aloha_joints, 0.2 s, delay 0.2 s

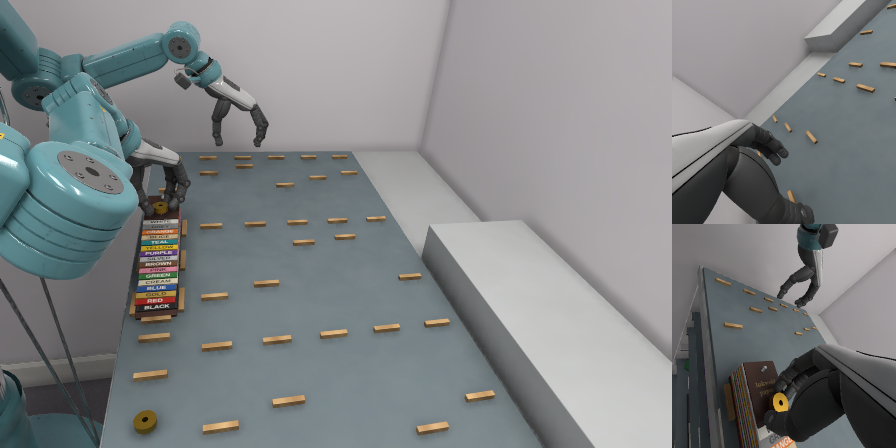R joints 59 4 -95 105 19 -78 67, 332 120 85, 1 -1 -100, 79 61 1, 24, tips 15 27 124, 23 67 125, 5 66 125. L joints 12 31 2 107 28 -76 8, 483 359 103, 0 -1 -100, -100 0 0, 66, tips 15 -7 124, 21 -87 126, 4 -87 125. Torso joints 365. Base. Camera 413 -629 512, 26 81 -52, 97 -24 10
[0.215, 0.536, 0.031, 1.870, 0.497, -1.329, 0.134, 0.68, 0.015, -0.007, 0.124, 0.021, -0.087, 0.126, 0.004, -0.087, 0.125, 1.021, 0.066, -1.658, 1.840, 0.326, -1.361, 1.176, 0.25, 0.015, 0.027, 0.124, 0.023, 0.067, 0.125, 0.005, 0.066, 0.125, 0.365, 0.000, 0.000, 0.000]

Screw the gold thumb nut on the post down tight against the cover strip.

[0.215, 0.537, 0.031, 1.871, 0.496, -1.330, 0.134, 0.68, 0.015, -0.007, 0.124, 0.021, -0.087, 0.126, 0.004, -0.087, 0.125, 1.297, 0.147, -1.809, 1.719, 0.975, -0.728, 0.298, 0.29, 0.015, 0.025, 0.124, 0.023, 0.068, 0.125, 0.006, 0.068, 0.125, 0.364, 0.000, 0.000, 0.000]
